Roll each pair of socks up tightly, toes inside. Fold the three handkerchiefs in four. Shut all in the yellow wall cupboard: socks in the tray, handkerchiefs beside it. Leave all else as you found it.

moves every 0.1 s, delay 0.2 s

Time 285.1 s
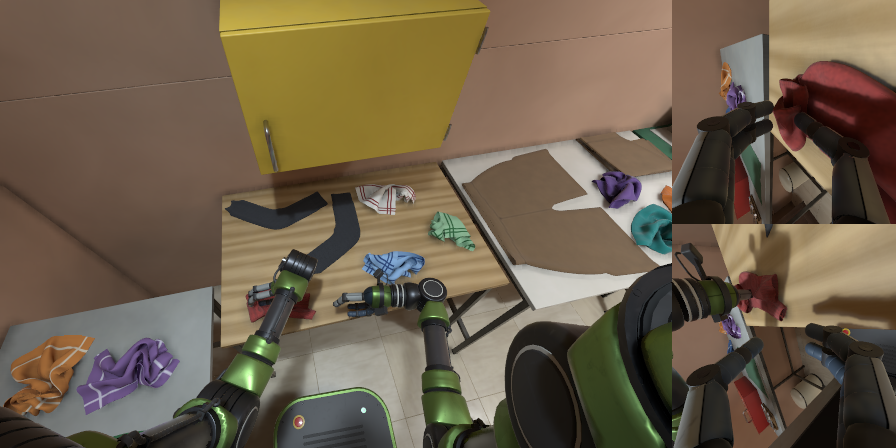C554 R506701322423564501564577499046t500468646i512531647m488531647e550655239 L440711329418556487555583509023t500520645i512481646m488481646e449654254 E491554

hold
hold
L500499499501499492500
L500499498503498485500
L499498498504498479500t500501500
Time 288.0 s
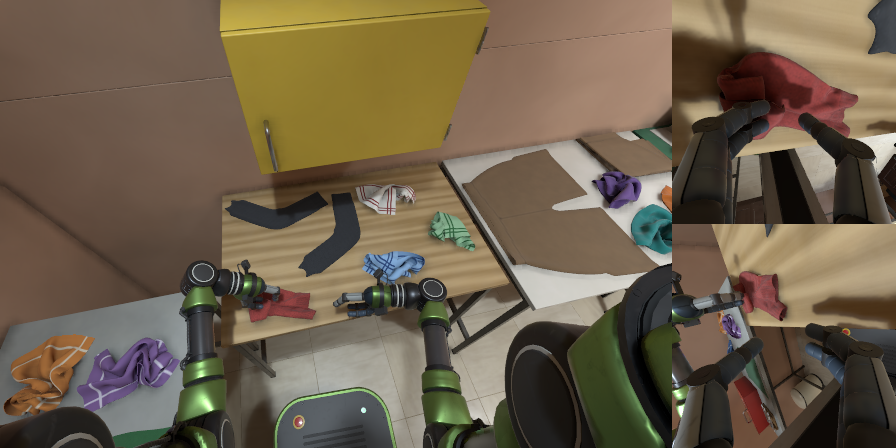C554 R506701322423564501564577499046t500468646i512531647m488531647e550655239 L447711330528596505594472518032t500525646i512476646m488476646e441656242 E491554

L508498501502500488500
L507498501502500490500
L507498500502500491500
L507498500502499491500
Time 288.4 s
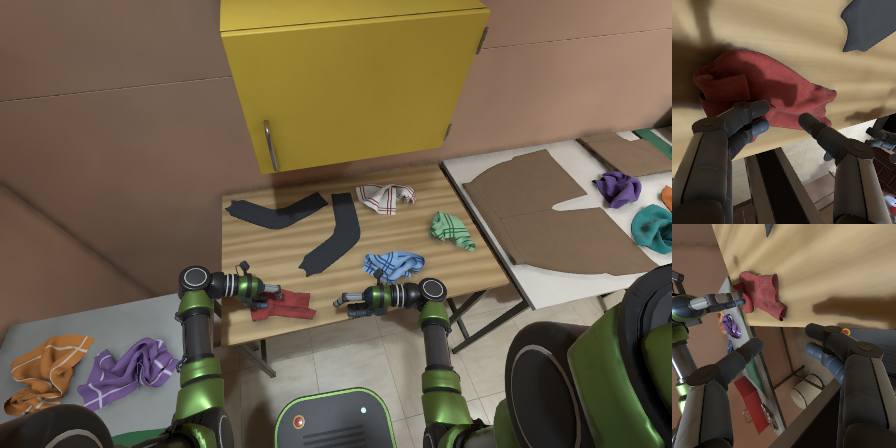C554 R506701322423564501564577499046t500468646i512531647m488531647e550655239 L450710331543590508588456517032t500525646i512476646m488476646e440656243 E491554

L507498500501499492500
L505499500501500494500
hold
hold
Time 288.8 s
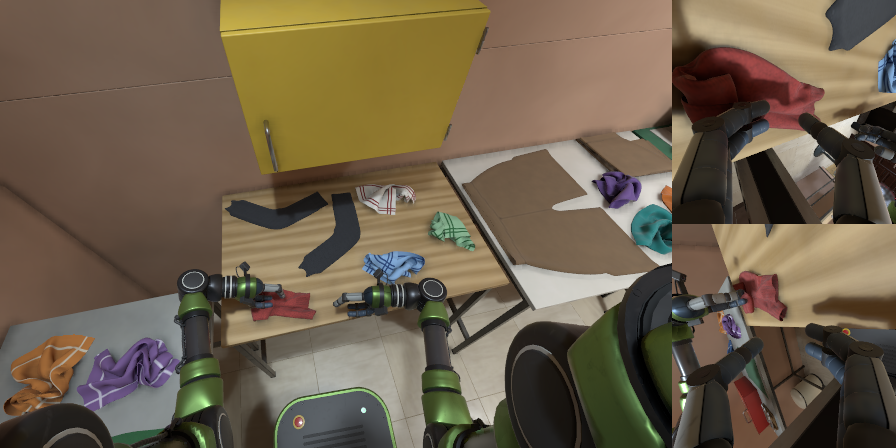C554 R506701322423564501564577499046t500468646i512531647m488531647e550655239 L452710331552585510583447517032t500525646i512476646m488476646e440656244 E491554

L500499499
hold
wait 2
L501497499499500505500
L502494500498500510500
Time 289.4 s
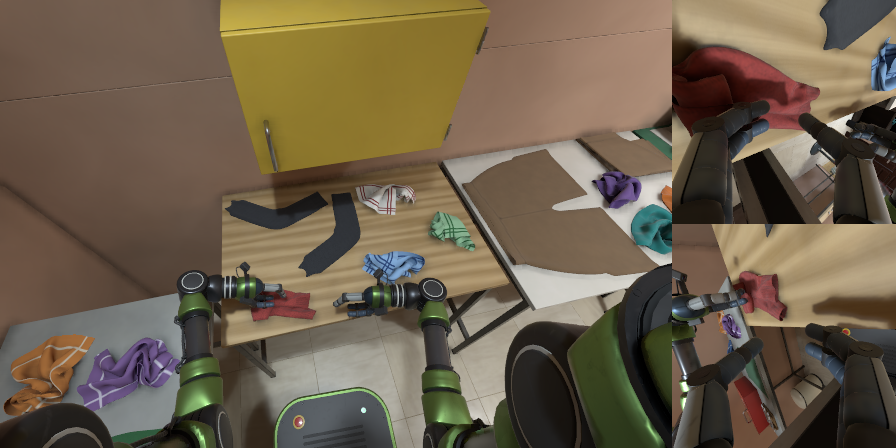C554 R506701322423564501564577499046t500468646i512531647m488531647e550655239 L453709332555583510582445516032t500525646i512476646m488476646e439656244 E491554

L503492500497500515500
L504491500497500516500
L504491500497500516500
L502492500497500516500t500504500i500496500m500496500
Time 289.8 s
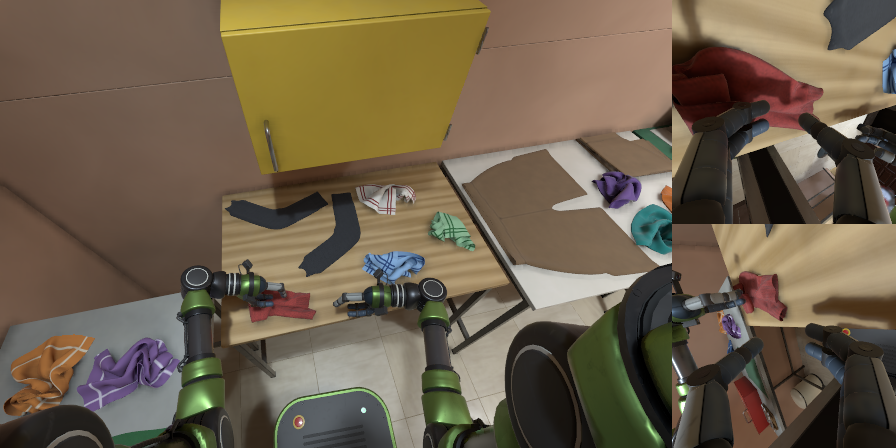C554 R506701322423564501564577499046t500468646i512531647m488531647e550655239 L453708332545589508587454517032t500525646i512476646m488476646e440656243 E491554

L498494499498500513500
L493497498498500511500t500504500i500496500m500496500
L490499497499500509500t500504500i500495500m500495500
L489500497499500508500t500504500
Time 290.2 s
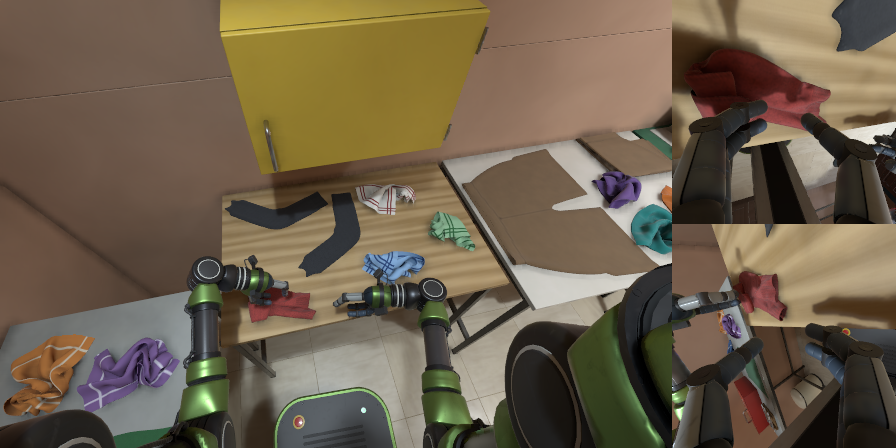C554 R506701322423564501564577499046t500468646i512531647m488531647e550655239 L453706332529596505594471519038t500528646i512473646m488473646e441656242 E491554

L489500497499500507500t500505500i500494500m500494500
L489499497498500507500i500496500m500496500
L488499497498500507500t500506500i500494500m500494500
L488499497499500508500t500504500i500496500m500496500
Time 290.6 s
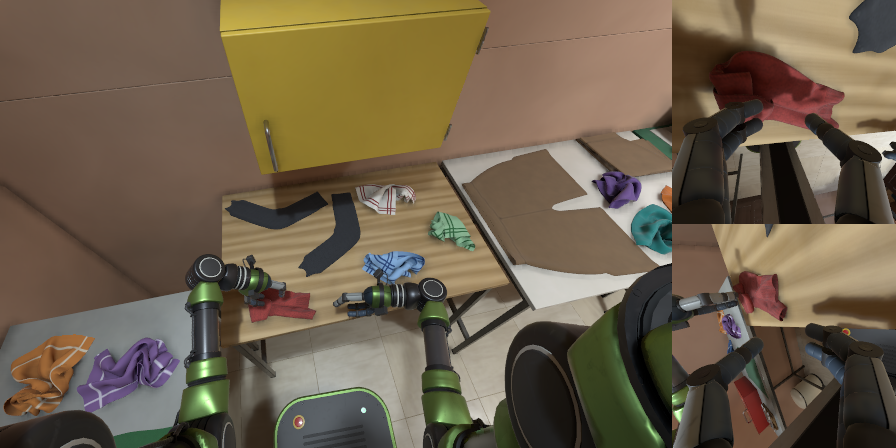C554 R506701322423564501564577499046t500468646i512531647m488531647e550655239 L450706331520598504596479519048t500533646i512468646m488468646e441656241 E491554

L489500497499500508500t500506500i500494500m500494500
L489500496499500508500i500496500m500496500
L489500496498500507500t500506500i500494500m500494500
L488500497498500507500t500504500i500496500m500496500
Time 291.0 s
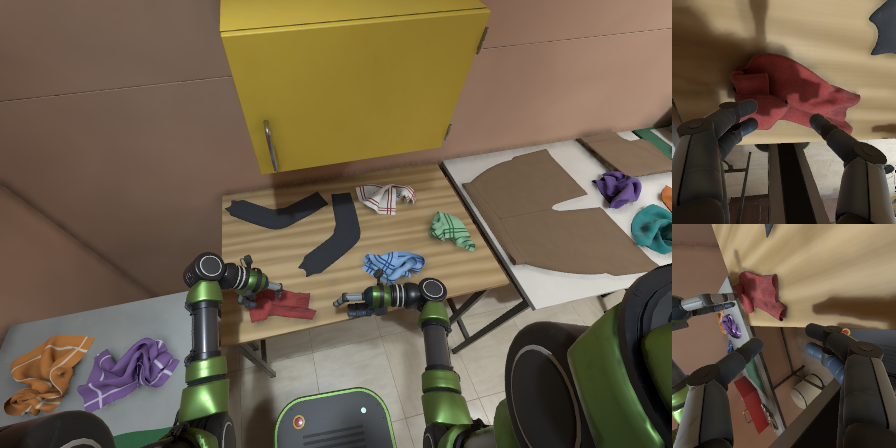C554 R506701322423564501564577499046t500468646i512531647m488531647e550655239 L445706330512599502597488519059t500539646i512462646m488463646e441656241 E491554

L488500497498500507500t500506500i500494500m500494500
L489500497499500507500m500495500
L493499498499500505500
L496499498i500498500
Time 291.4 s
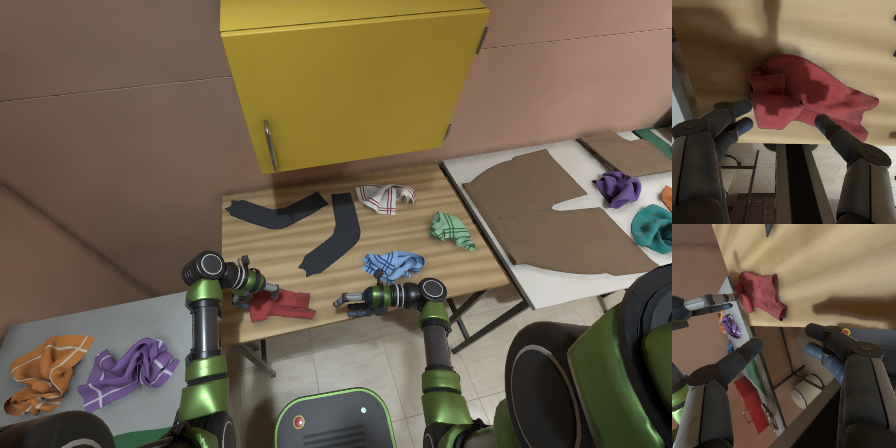C554 R506701322423564501564577499046t500468646i512531647m488531647e550655239 L441706329504600500598496520071t500544646i512457646m488457646e441656242 E491554

hold
L500500499500500501500
hold
hold
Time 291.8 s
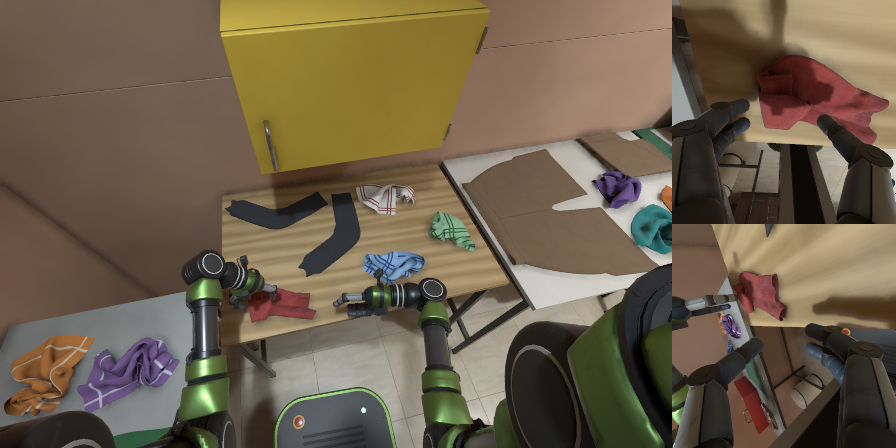C554 R506701322423564501564577499046t500468646i512531647m488531647e550655239 L440706329500600499598500520075t500546646i512455646m488454646e441656242 E491554

hold
L500504499501500499500
L500509498501500497500
L499514497501500496500
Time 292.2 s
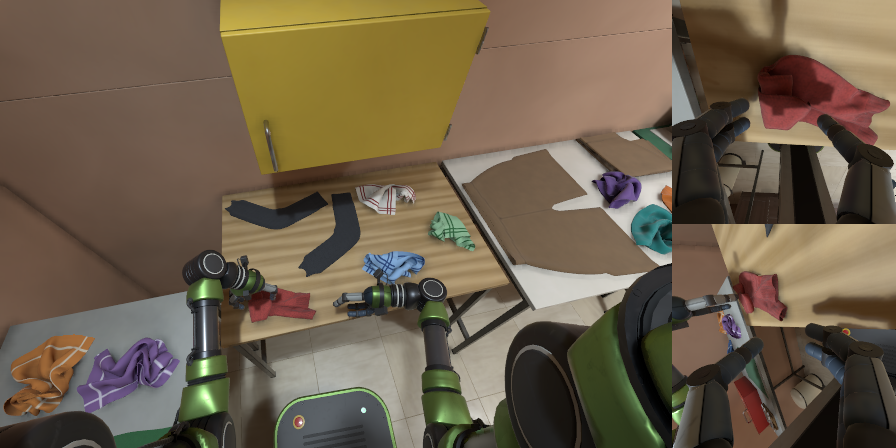C554 R506701322423564501564577499046t500468646i512531647m488531647e550655239 L440706329500600499598500520075t500546646i512454646m488454646e441656242 E491554

L499515497501500495500
L500516497501500496500
L500515498501500496500
L500514498501500496500
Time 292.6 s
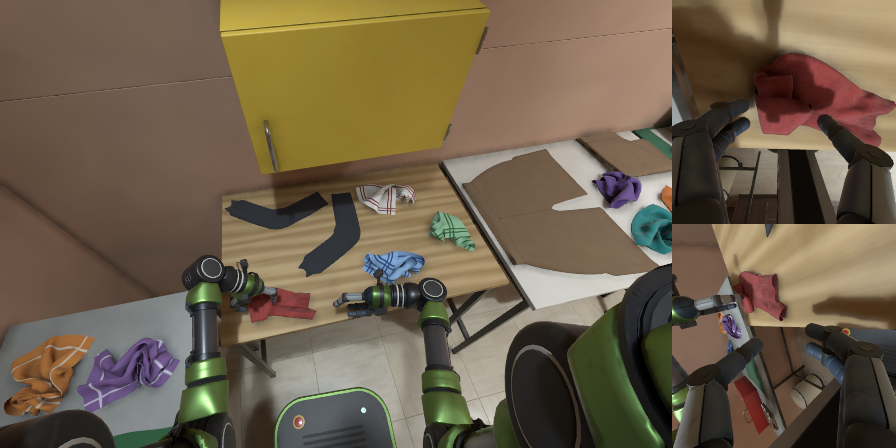C554 R506701322423564501564577499046t500468646i512531647m488531647e550655239 L440711329504600500598496520075t500546646i512454646m488454646e441656241 E491554

L500511499
L500510499501500497500
L500509499t500497500i500503500m500504500
L499506499501500498500t500494500i500505500m500505500
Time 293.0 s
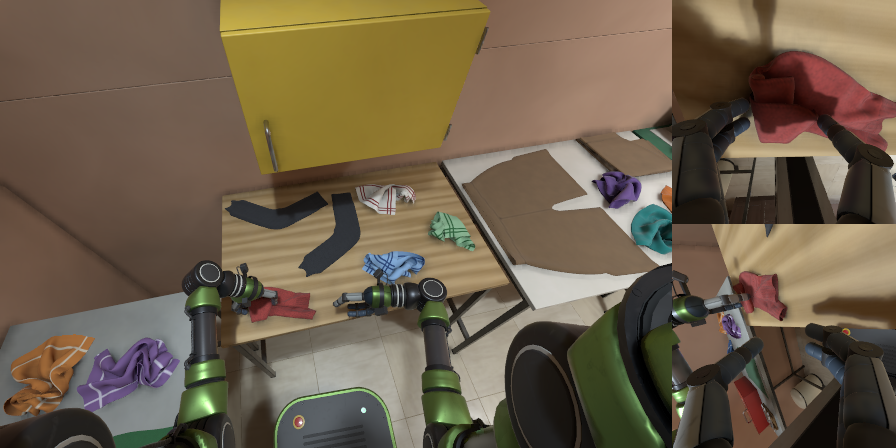C554 R506701322423564501564577499046t500468646i512531647m488531647e550655239 L440715328508600501598492520075t500546646i512454646m488454646e441656241 E491554

L498503499501500498500t500497500i500503500m500503500
L498501499500500498500t500493499i500506500m500506500
L498500499500500498500t500480496i500516498m500516498
L498499499500500498500t500468491i500526495m500526495
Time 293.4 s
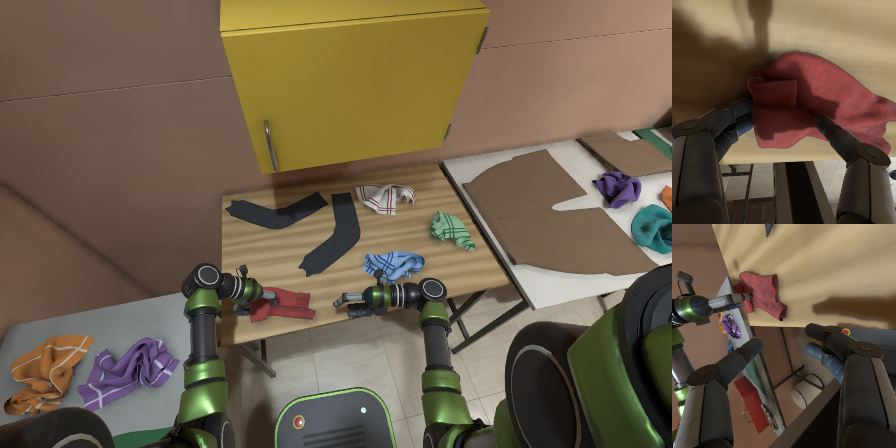C554 R506701322423564501564577499046t500468646i512531647m488531647e550655239 L439718328511599502597489520067t500542646i512458646m488458646e441656241 E491554

L498499499t500470491i500525495m500525495
L498499498501500498500t500483495i500517497m500517497
L498500498t500495500
L498500498501500498500t500505504i500499502m500499502
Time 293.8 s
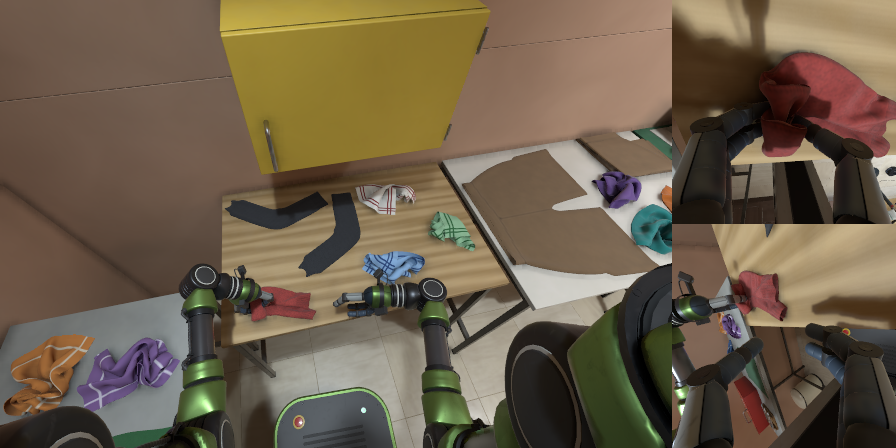C554 R506701322423564501564577499046t500468646i512531647m488531647e550655239 L439718328513599502597487519011t500511638i512483642m488483642e441656242 E491554

L498500499500500498500t500511506i500493503m500492503
L497500499500500498500t500519506i500486504m500485504
Lt500513505i500491503m500490503
L498499499500500498500t500508502i500493501m500494501
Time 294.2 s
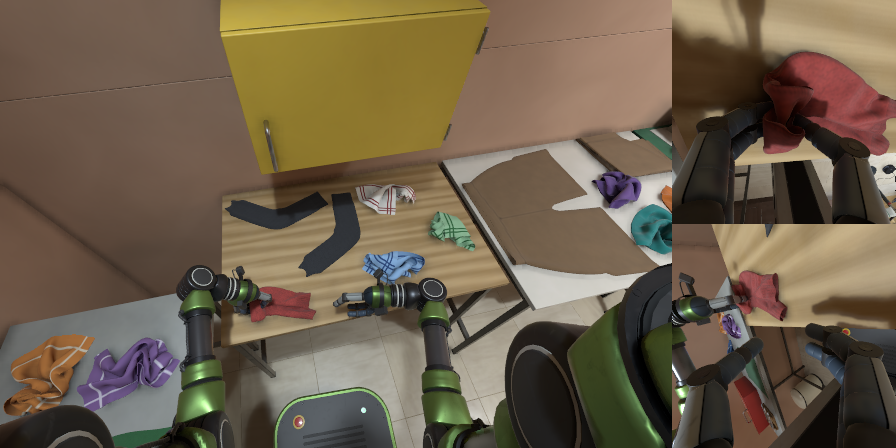C554 R506701322423564501564577499046t500468646i512531647m488531647e550655239 L438718328515599503597485519019t500517642i512481645m488481645e441656242 E491554

L498499499m500498500
hold
hold
hold
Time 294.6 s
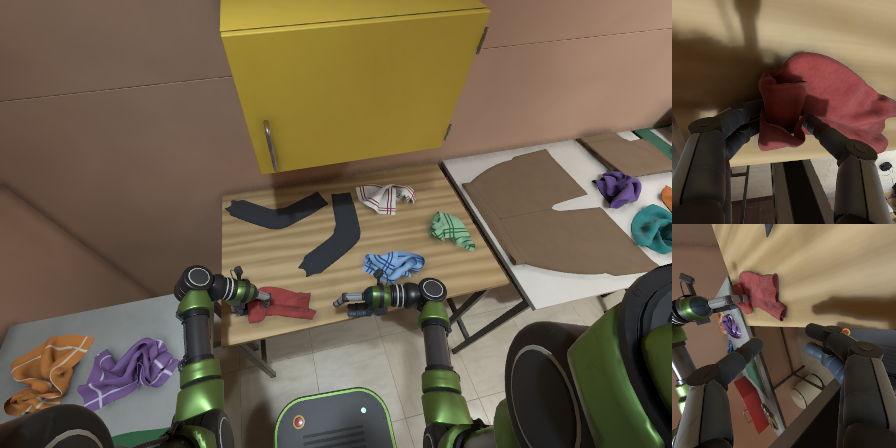C554 R506701322423564501564577499046t500468646i512531647m488531647e550655239 L437718328517598503597483519038t500528646i512473646m488473646e440656242 E491554

L500500499501500500500
hold
L499499499501500499500t500498499i500501500m500501500
L498499499501500497500t500494499i500503500m500504500
L497499498501500495500t500492498i500506499m500506499
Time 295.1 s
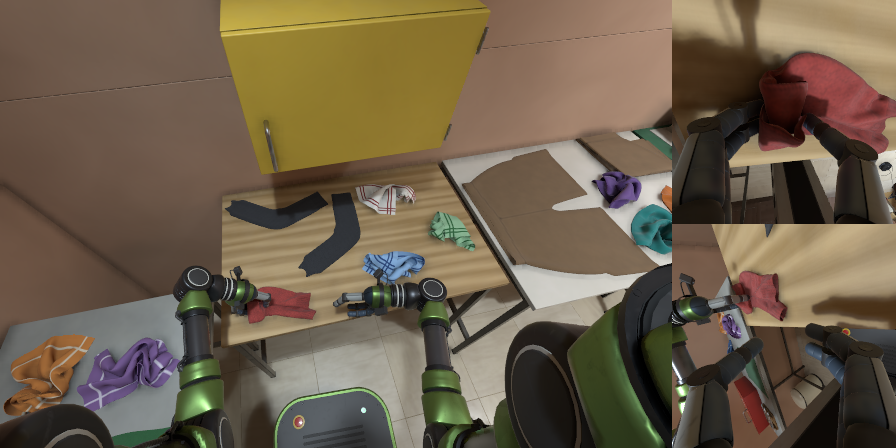C554 R506701322423564501564577499046t500468646i512531647m488531647e550655239 L437718328517598503597482519039t500528646i512472646m488473646e440656242 E491554

L497500498501500494500t500492498i500506499m500507499
L497499499501500494500t500493498i500506499m500506499
L497499499501500494500t500495499i500505499m500505499
L496499499501500494500t500496499i500505499m500504499
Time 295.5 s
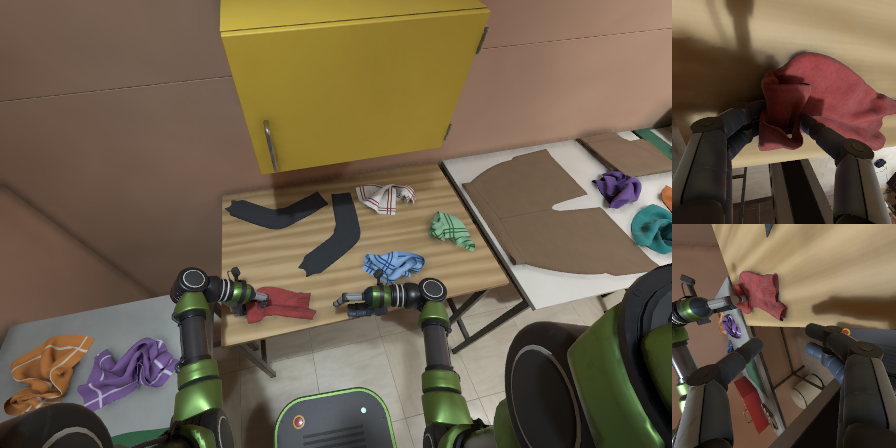C554 R506701322423564501564577499046t500468646i512531647m488531647e550655239 L436718328522598504596478519027t500521644i512477646m488478646e440656242 E491554

L496500499501500495500t500496500m500504500
L497500498501500495500i500503500m500503500
L497500498501500494500t500497500i500503500m500503500
L498499498501500495500t500497500i500503500m500503500
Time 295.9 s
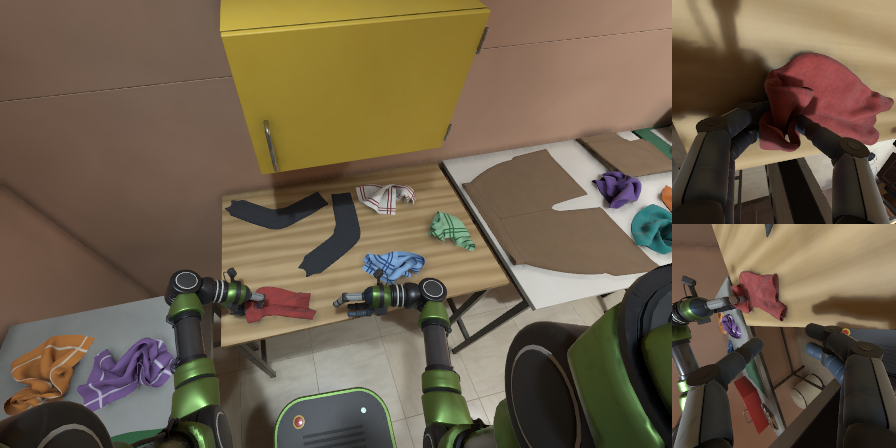C554 R506701322423564501564577499046t500468646i512531647m488531647e550655239 L435717328528596505594471519016t500516643i512482645m488483645e439656244 E491554

L498499499t500497500i500503500m500503500
Lt500497500i500503500m500503500
Lt500497499i500503500m500503499
Lt500496499i500504499m500504499
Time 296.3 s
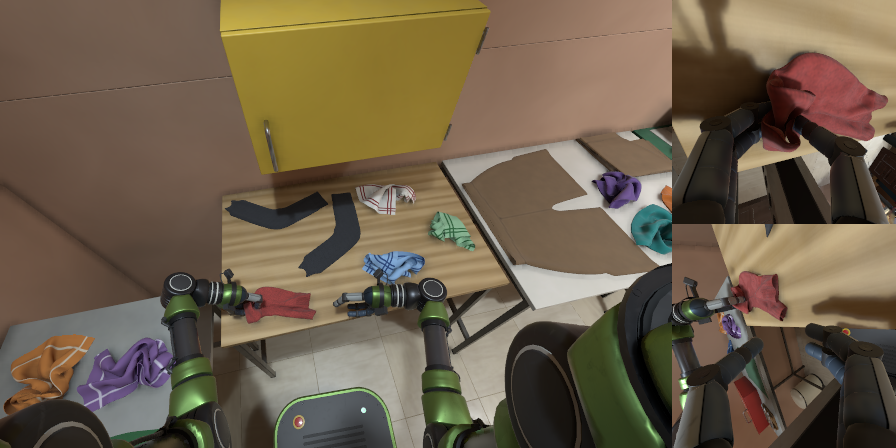C554 R506701322423564501564577499046t500468646i512531647m488531647e550655239 L435718327533594506592466519011t500513643i512485645m488485645e438656245 E491554

hold
hold
Lt500496499m500503499
hold
Li500503500
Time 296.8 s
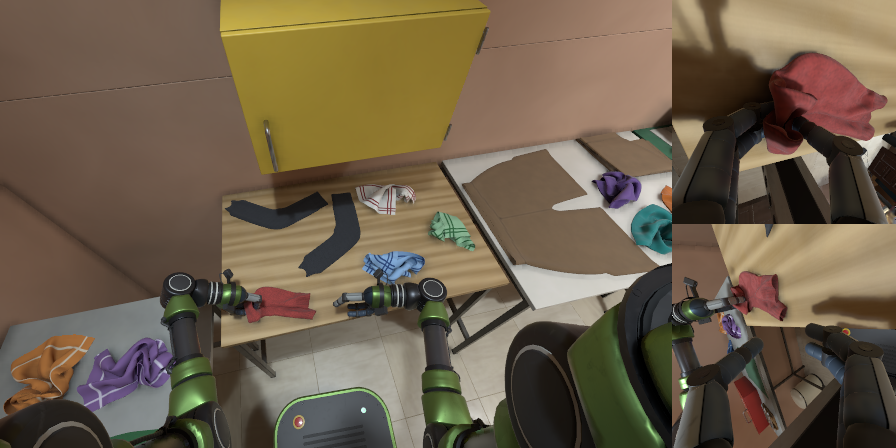C554 R506701322423564501564577499046t500468646i512531647m488531647e550655239 L435717327534594506592466519007t500511644i512487645m488487645e438656245 E491554

hold
Li500504499m500504499
Lt500496499
hold
Li500504499
Lt500495498
Lm500504499
L501497499499500505500
L501494499499500509500
L502492500498500514500
L502491500498500516500
L502491500497500518500
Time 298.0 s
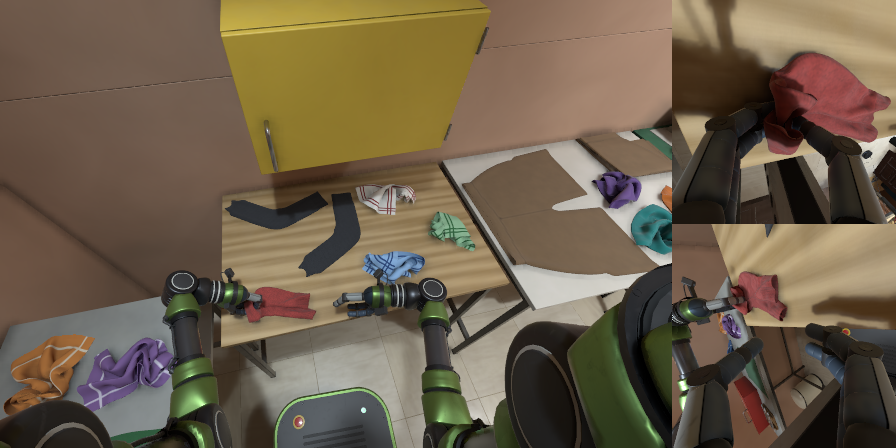C554 R506701322423564501564577499046t500468646i512531647m488531647e550655239 L435717327528596505594472519006t500511644i512487646m488488645e439656244 E491554

L502491500497500519500
L503492500496500520500
L503492499496500520500
L503493499496500521500
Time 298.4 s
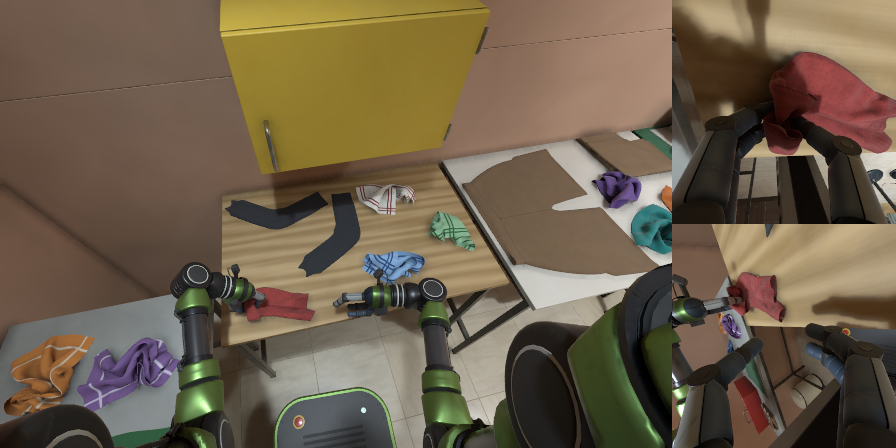C554 R506701322423564501564577499046t500468646i512531647m488531647e550655239 L435714327508600502598492519006t500511644i512487646m488488646e441656241 E491554

L503494500497500521500
L503495500496500522500
L504495500496500522500
L504496500496500522500
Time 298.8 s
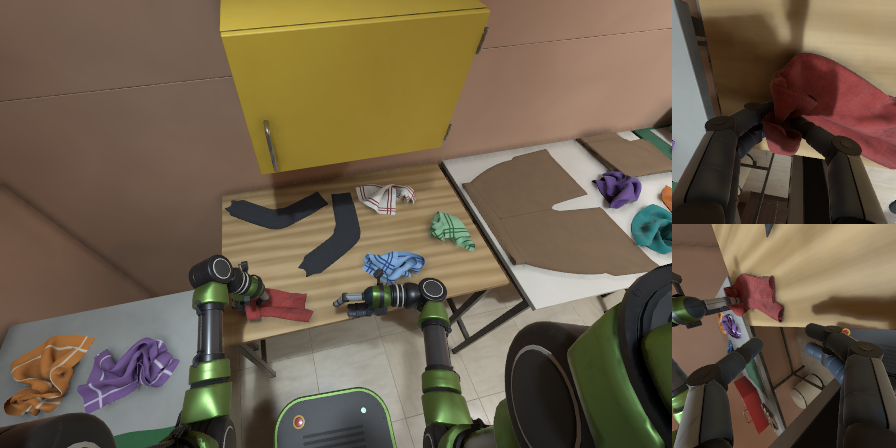C554 R506701322423564501564577499046t500468646i512531647m488531647e550655239 L435712327484599497597516519006t500510643i512487646m488488646e442656240 E491554

L505496501496500522500
L505497501496500522500
L506498500496500522500
L506499500496500521500
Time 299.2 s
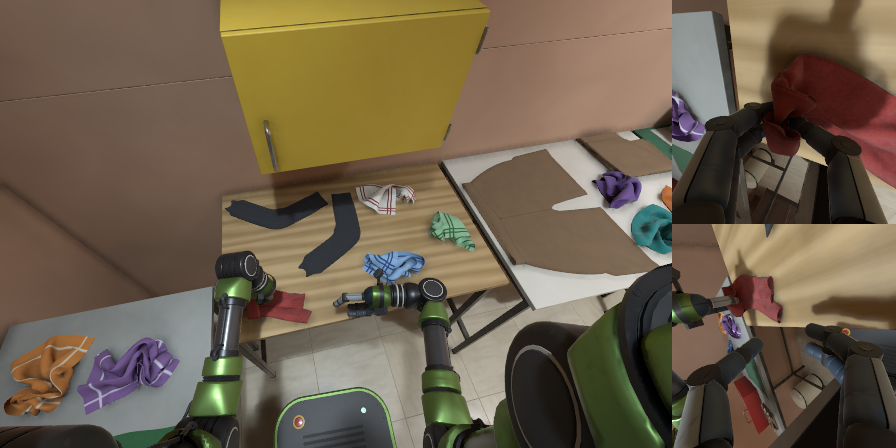C554 R506701322423564501564577499046t500468646i512531647m488531647e550655239 L436711327460591492589541518006t500510643i512487646m488488646e443656242 E491554

L506499500497501521500
L506500501497501520500
L507502501497502520500
L508504501497502519500i500505498
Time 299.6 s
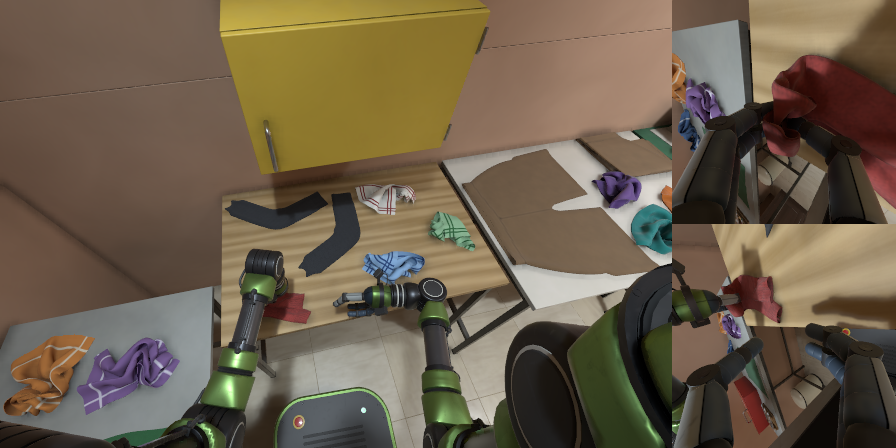C554 R506701322423564501564577499046t500468646i512531647m488531647e550655239 L437710328439578488577562515006t500510643i512487646m488488646e444656246 E491554

L508506500497502518500
L508507500497502516500
L507507501498502514500
L505504501499501510500
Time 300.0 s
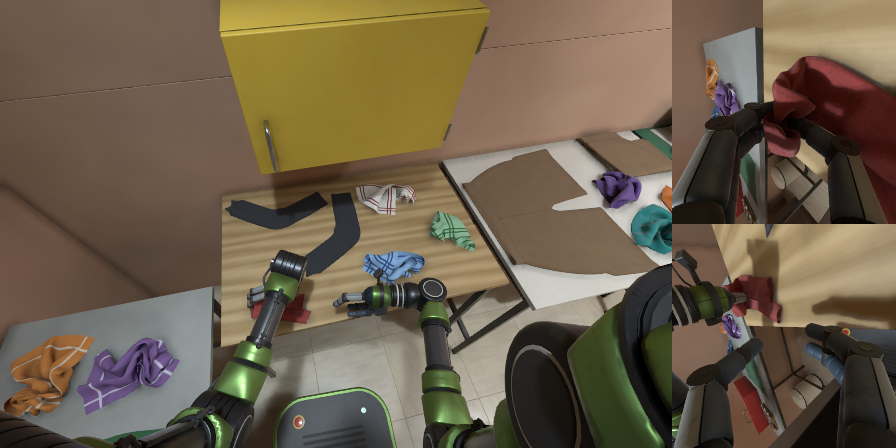C554 R506701322423564501564577499046t500468646i512531647m488531647e550655239 L439712328423563487562578511005t500510643i512487646m488487646e447655250 E491554

L503502500
hold
hold
hold
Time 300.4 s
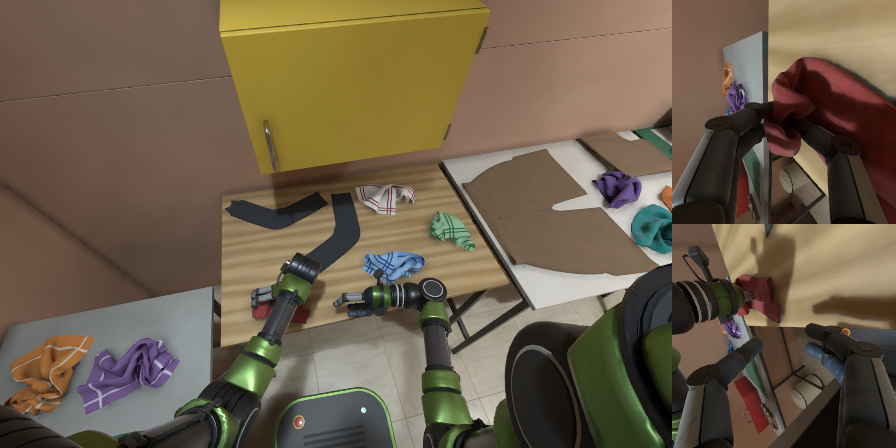C554 R506701322423564501564577499046t500468646i512531647m488531647e550655239 L440713328416553487553585509005t500509643i512487646m488488646e449654254 E491554

L502500500500499497500t500489496i500511496m500511496
L504500500501498493500t500479488i500519491m500519491
L505500501501498491500t500474484i500524488m500524488
L505500501502498489500
L505500500502498487500m500524488
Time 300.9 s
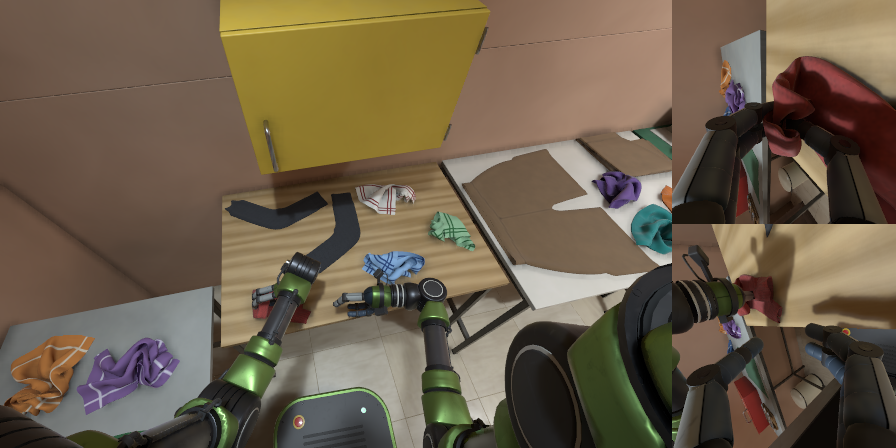C554 R506701322423564501564577499046t500468646i512531647m488531647e550655239 L441713329418556486555583510003t500508642i512488646m488488646e449654254 E491554

L504501500503499485500t500476485
L504501499503499484500t500483491i500517492m500518492
L503501500503500484500t500497499i500506498m500506498
L503500500503500483500t500508503i500498501m500497501
